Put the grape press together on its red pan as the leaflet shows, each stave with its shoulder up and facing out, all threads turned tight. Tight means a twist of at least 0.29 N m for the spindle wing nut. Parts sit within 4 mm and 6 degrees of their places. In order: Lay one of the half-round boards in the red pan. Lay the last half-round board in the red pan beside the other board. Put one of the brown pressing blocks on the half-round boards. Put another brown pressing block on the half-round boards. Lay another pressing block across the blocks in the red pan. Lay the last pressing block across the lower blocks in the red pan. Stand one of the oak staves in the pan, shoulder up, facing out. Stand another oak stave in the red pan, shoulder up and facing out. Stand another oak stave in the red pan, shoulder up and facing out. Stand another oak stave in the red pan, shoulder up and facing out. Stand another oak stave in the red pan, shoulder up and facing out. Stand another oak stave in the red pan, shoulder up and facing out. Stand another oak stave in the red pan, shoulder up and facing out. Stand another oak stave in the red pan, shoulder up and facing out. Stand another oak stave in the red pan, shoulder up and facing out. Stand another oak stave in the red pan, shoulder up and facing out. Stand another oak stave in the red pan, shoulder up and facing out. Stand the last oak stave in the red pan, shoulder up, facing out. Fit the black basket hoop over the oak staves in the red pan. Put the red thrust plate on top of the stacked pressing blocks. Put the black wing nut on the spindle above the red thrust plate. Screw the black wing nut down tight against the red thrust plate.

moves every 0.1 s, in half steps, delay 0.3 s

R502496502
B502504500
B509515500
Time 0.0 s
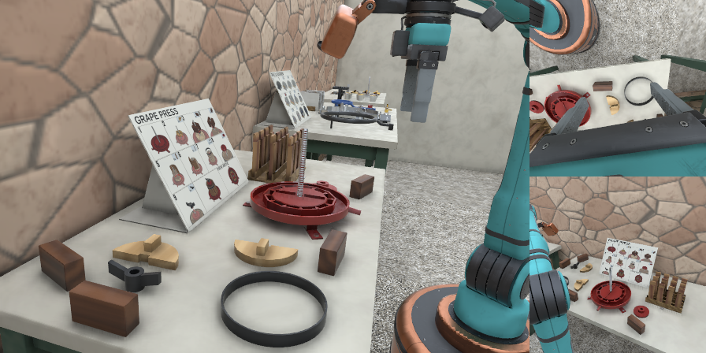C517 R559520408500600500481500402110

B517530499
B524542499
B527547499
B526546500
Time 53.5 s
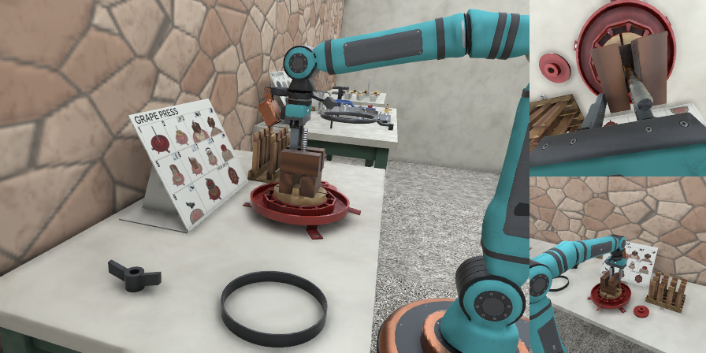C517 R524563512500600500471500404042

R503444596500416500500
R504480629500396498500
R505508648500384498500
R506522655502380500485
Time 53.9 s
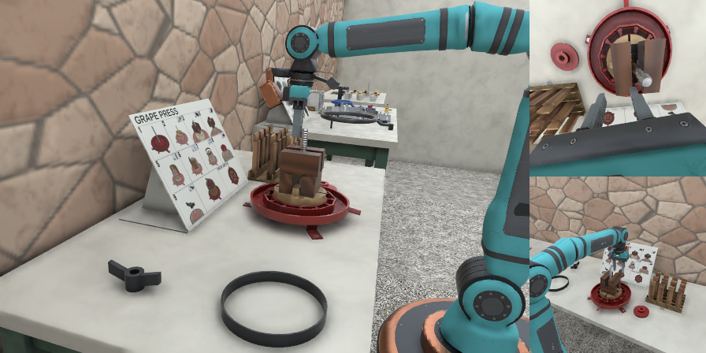C517 R524550517499600500489500401042

R507530657502378500500
R508532656502380501500
R507532650503384499500
R506530638503394500500
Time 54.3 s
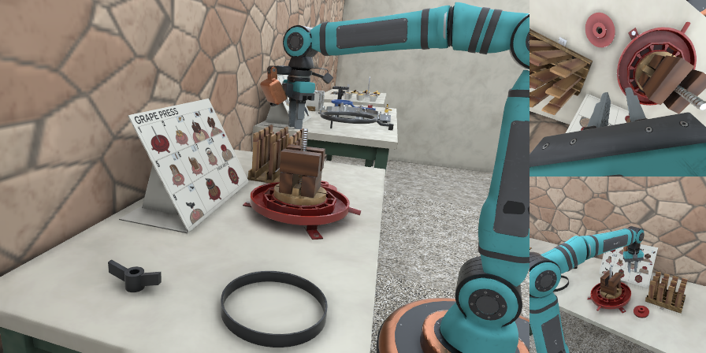C517 R524551539500600499547500412027

R504524614502420499500
R505516585502448499500
R503508551
hold
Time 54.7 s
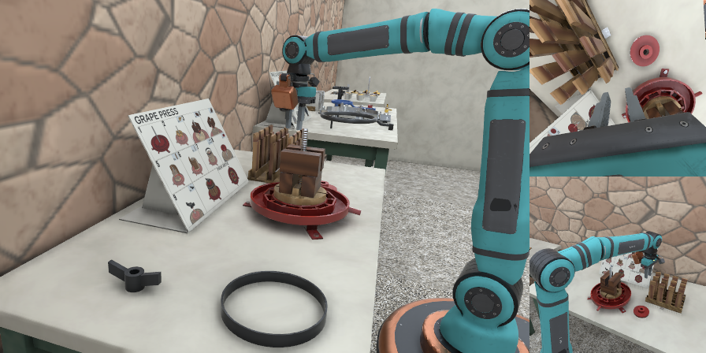C517 R525556562499600499589500455027

hold
hold
hold
hold
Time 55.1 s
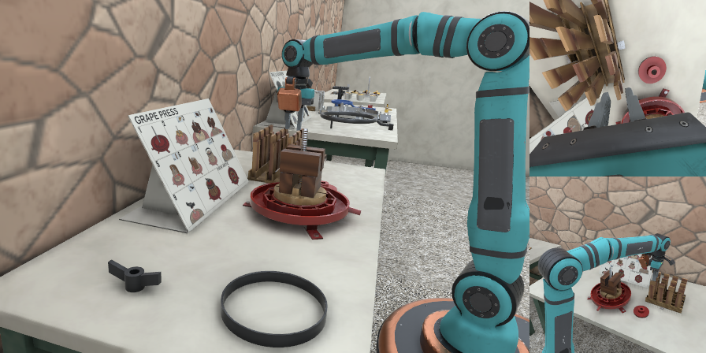C517 R525558571500600500596500470027

hold
hold
R501496496
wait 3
R499522498
R499546498
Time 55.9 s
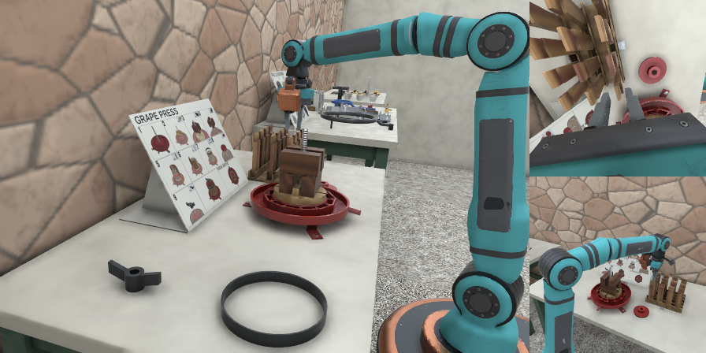C517 R525558571500600500595500470027

R497562499
R500560500
R502540499
R501522497500500500473
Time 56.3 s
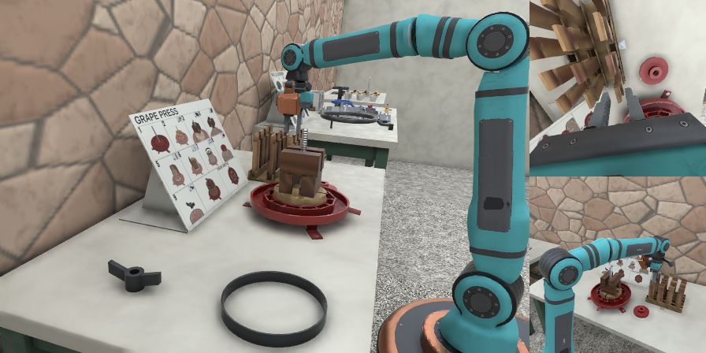C517 R525562571500600500595500470027

R501506497
hold
hold
R501494497
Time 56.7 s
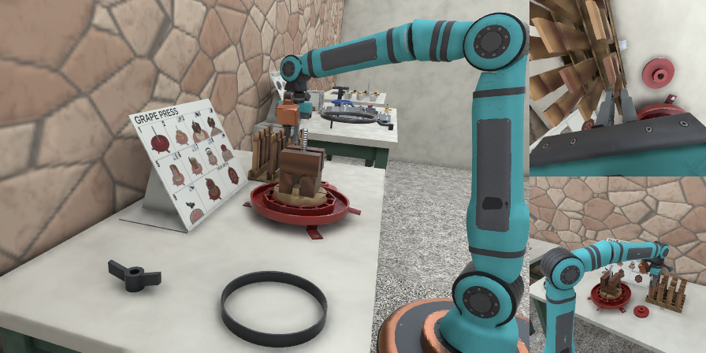C517 R525569571500600500595500470008

R501474497
R501446496500504500500
R494412481500520500500
R484394461500540500500
R466406423500566500500
R449428389500584500500
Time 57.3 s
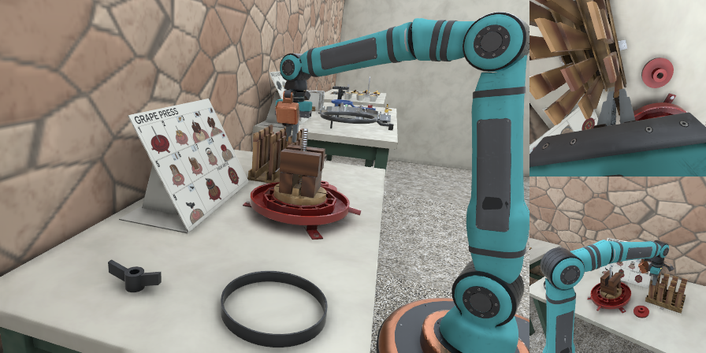C517 R525567571500600500595500470008

R435454363501596502500
R431470349501602502500
R431480342500604503500
R436484339499604502500
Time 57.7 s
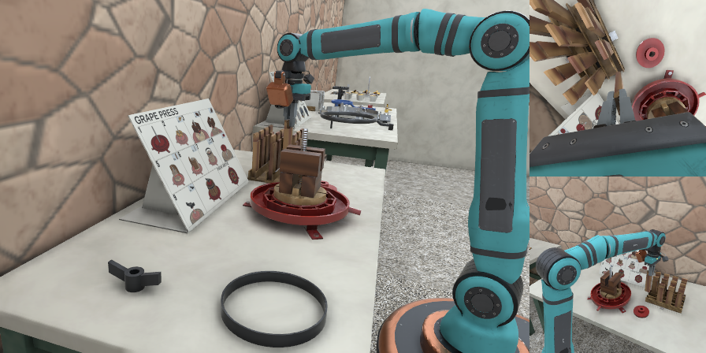C517 R520553562500600500583500444008

R447484335499604502500
R463484331499604502500
R483484328499604502500
R500484326498606502500
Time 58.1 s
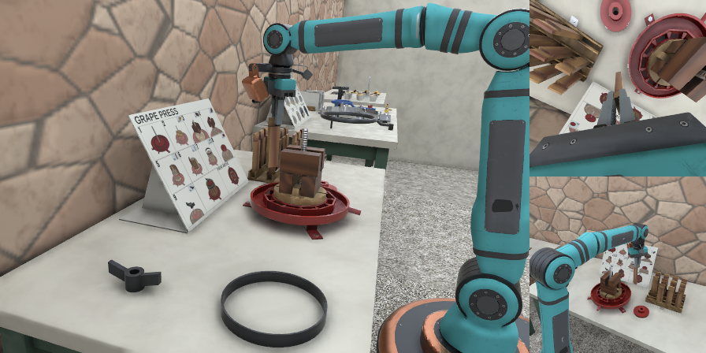C517 R509549539500600501542501409008

R510484326498606502500
R516490330498604500500
R526508351498598501500
R539528380498586501500
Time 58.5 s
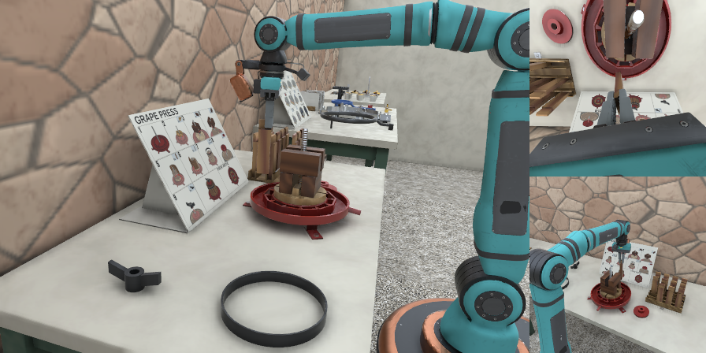C517 R505547513500600501487501401008

R544540431498562501500
R543540474
R530526499
hold
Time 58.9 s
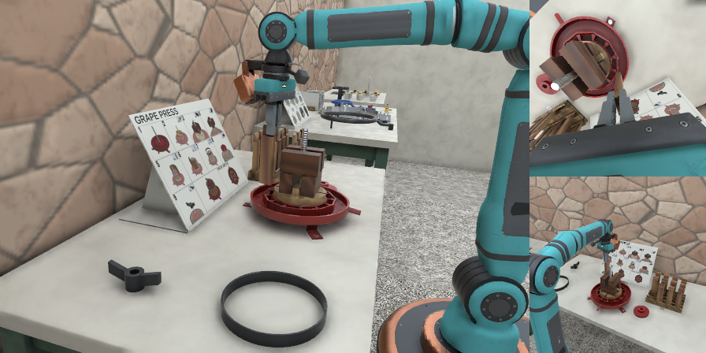C517 R508548489500600501438500422008

hold
hold
hold
hold
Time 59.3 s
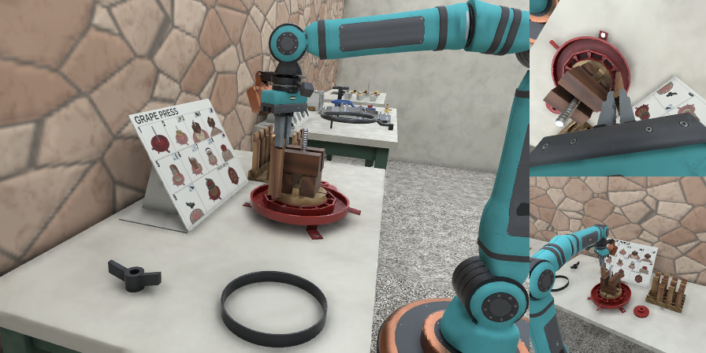C517 R513553486500600500427500432008

hold
R503498503
hold
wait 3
R512506508
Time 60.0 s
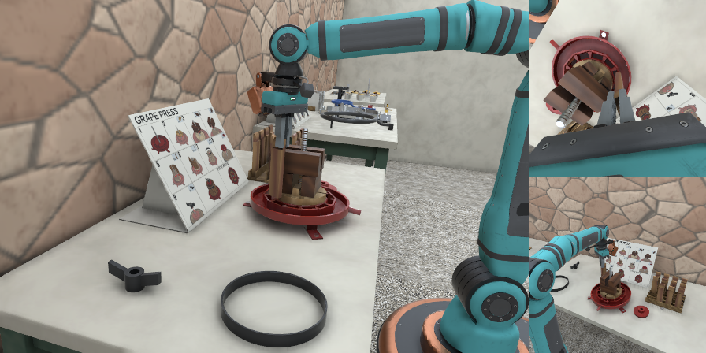C517 R513554486500600500427500432008

R519516515
R520530513
R514540508
R507542504
R503538503
R501526501
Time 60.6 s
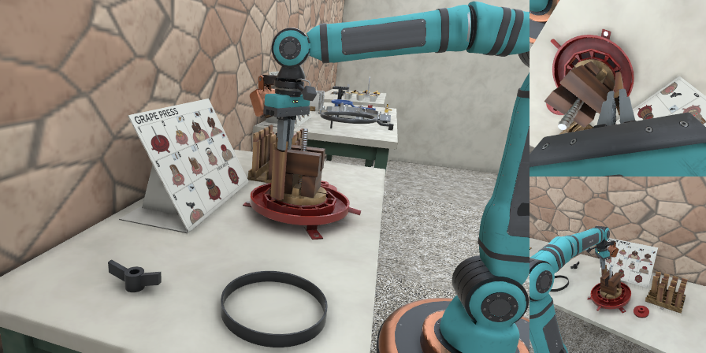C517 R515556488500600500427500432008

R503516500
hold
R503502500
hold
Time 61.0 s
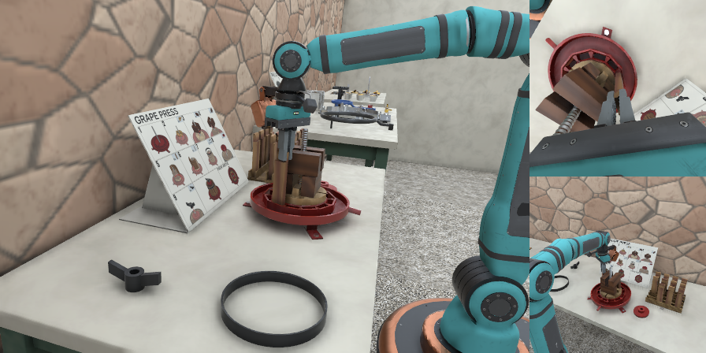C517 R516562488500600500427500432008

R500496500499500499500
hold
hold
R503496500
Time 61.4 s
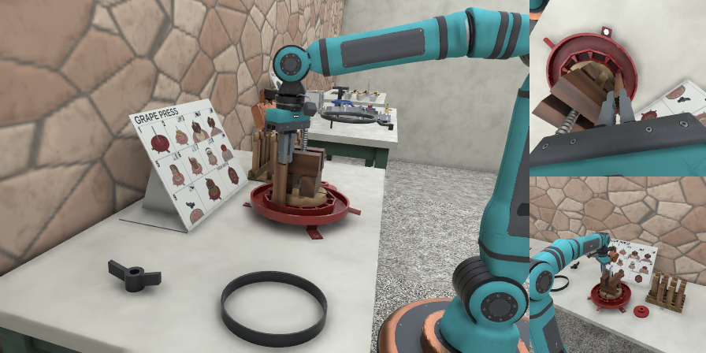C517 R516564488500600500427500432008

hold
hold
hold
R504498498
hold
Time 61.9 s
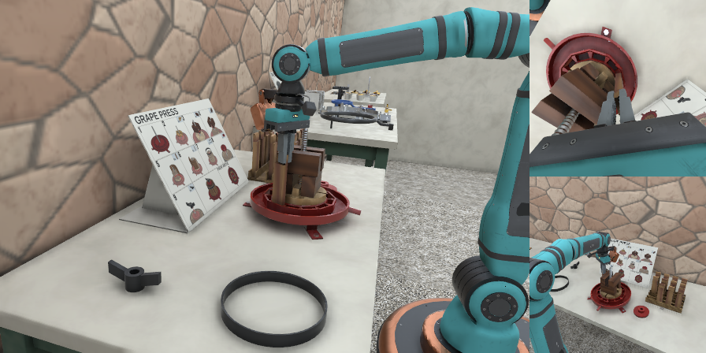C517 R515564488500600499427500432008

hold
hold
hold
R503498500499500499510
R503496500500500500506
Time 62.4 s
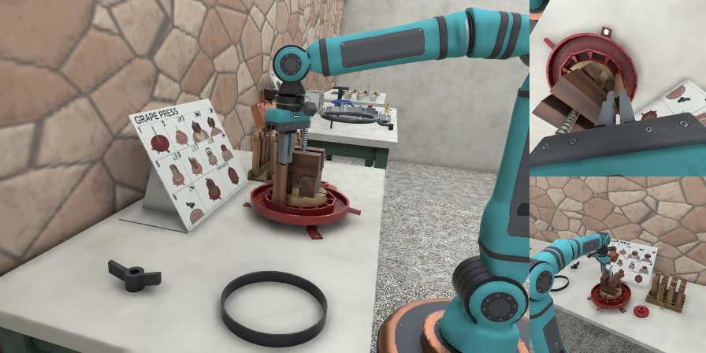C517 R516564488500600500427499432008

hold
R503496500500500500500
R501484499
R500460500
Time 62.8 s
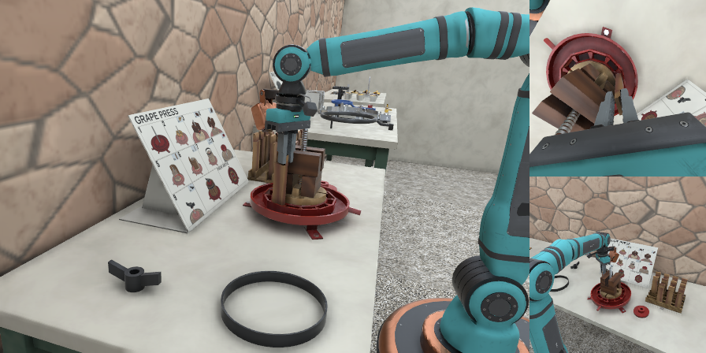C517 R516564488500600500427499432014

R500430503500494500500
R500406511500484500500
R500406538500462500500
R495426579500432500500
R493456619500406500500
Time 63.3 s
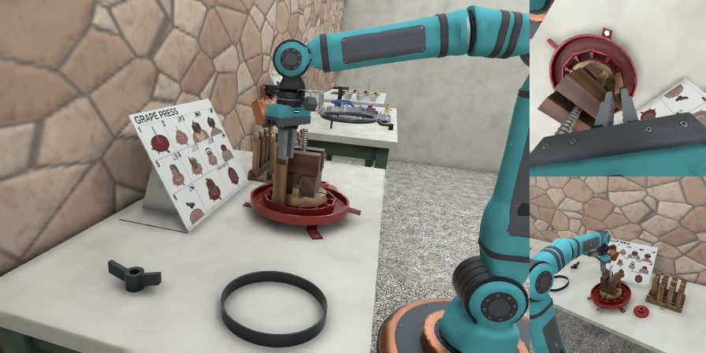C517 R516559488500600500427500432014

R490486644500392500500
R490508658500384500513
R490520663502380499500
R489526669502378500500
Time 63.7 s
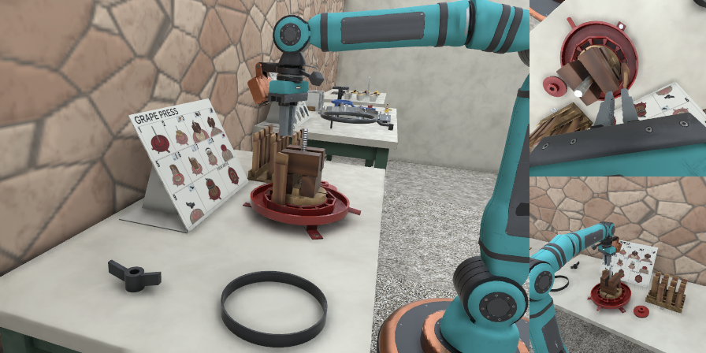C517 R515547497500600499450499414014

R490528669502376500500
R490528670502376500500
R490530670502376501500
R488528667502378501500
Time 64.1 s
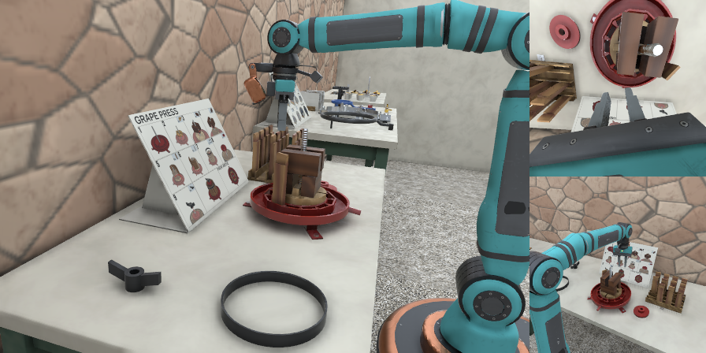C517 R513549522500600499510499401027

R490526658502384501500
R491522642501398501500
R494518615501426502500
R495512583502454499500
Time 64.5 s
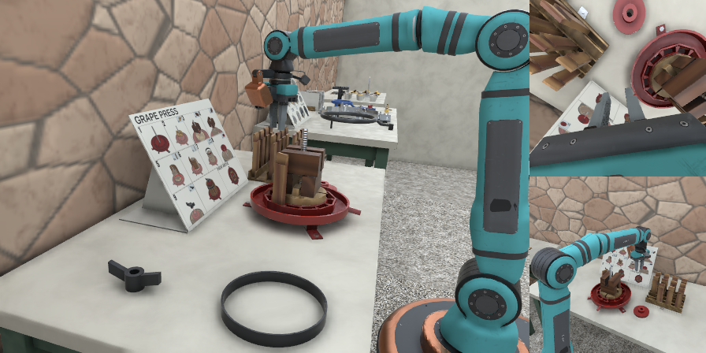C517 R511554548500600499570499428027

R498506546502478499500
hold
hold
hold
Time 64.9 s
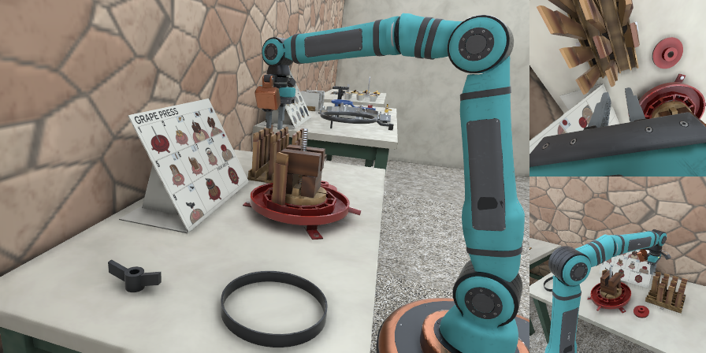C517 R510558568500600499594500467027

R499496498
hold
hold
hold
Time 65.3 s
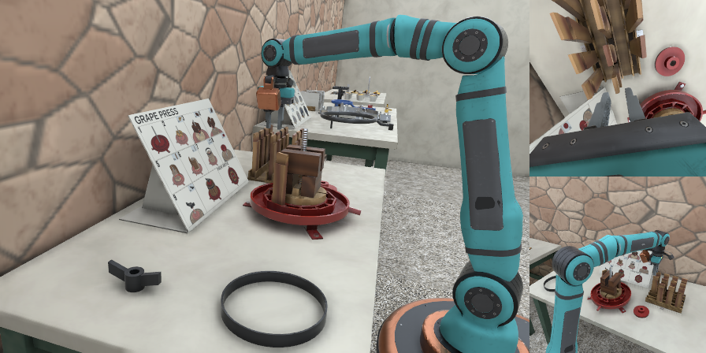C517 R510558571500600500596500471027

R499494496
hold
hold
hold
R501522496
